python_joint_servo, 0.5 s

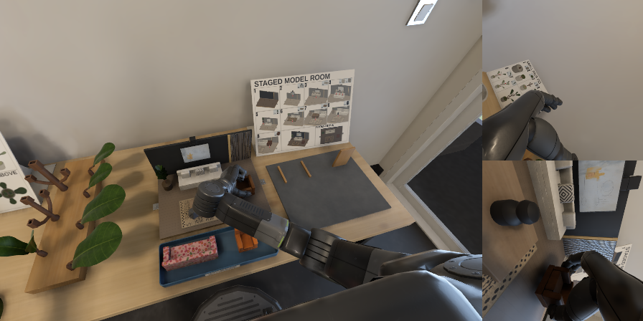R joints 24 6 -52 88 145 98 -154, 452 -130 42, 2 -72 -69, 100 3 0, 53, tips 16 13 124, 24 81 125, 6 81 125, -10 43 56, -22 42 51. L joints -26 12 74 129 103 -51 44, 248 485 377, 81 -57 13, -57 -82 -4, 96, tips 15 12 123, 21 -106 124, 4 -106 125, -13 -107 122, -28 -104 102. Torso joints 371. Base. Head -14 50. Camera 64 -17 664, 62 -16 -77, -25 -97 0
right.servo_j([0.415, 0.096, -0.913, 1.533, 2.528, 1.712, -2.693])
right.gripper.move(0.053)
right.move_thumb(0.016, 0.013, 0.124)
right.move_index(0.024, 0.081, 0.125)
right.move_middle(0.006, 0.081, 0.125)
right.move_ring(-0.010, 0.043, 0.056)
right.move_little(-0.022, 0.042, 0.051)
left.servo_j([-0.460, 0.203, 1.288, 2.244, 1.804, -0.892, 0.764])
left.gripper.move(0.096)
left.move_thumb(0.015, 0.012, 0.123)
left.move_index(0.021, -0.106, 0.124)
left.move_middle(0.004, -0.106, 0.125)
left.move_ring(-0.013, -0.107, 0.122)
left.move_little(-0.028, -0.104, 0.102)
torso.move(0.371)
base.move(0.000, 0.000, 0.000)
head.move(-0.250, 0.879)

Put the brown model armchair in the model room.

right.servo_j([0.406, 0.094, -0.915, 1.502, 2.523, 1.685, -2.669])
right.gripper.move(0.038)
right.move_thumb(0.016, 0.030, 0.122)
right.move_index(0.023, 0.072, 0.124)
right.move_middle(0.006, 0.072, 0.123)
right.move_little(-0.021, 0.042, 0.051)
